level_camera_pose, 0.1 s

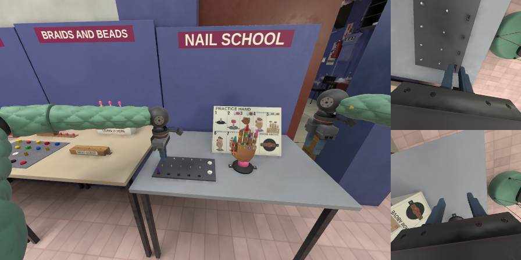R 513 340 521, 0 100 0, -11 0 -99, 53. L -152 414 550, 1 100 0, -9 0 -100, 14. Camera 522, 0 44 90, 100 0 0
R628585380500600500489500401053 L462603387501600500491500400014

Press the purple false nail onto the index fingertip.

L454609386501600500491500400014
